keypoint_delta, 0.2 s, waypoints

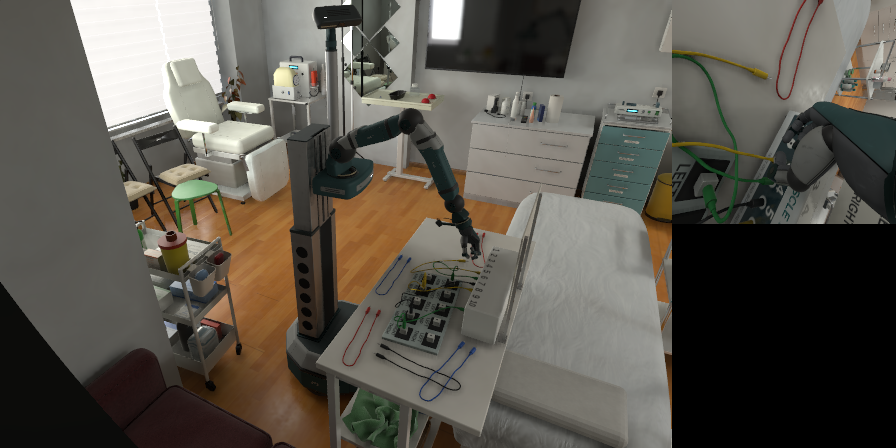R 507 978 1413, -5 74 -67, 78 44 44, 9, tips 18 30 106, 18 64 108, 7 43 74. Base. Camera 1915, -1 49 87, 100 3 0

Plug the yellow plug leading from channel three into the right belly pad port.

R504496498477524533493517524t500500500i500500500m500500500 B500500500
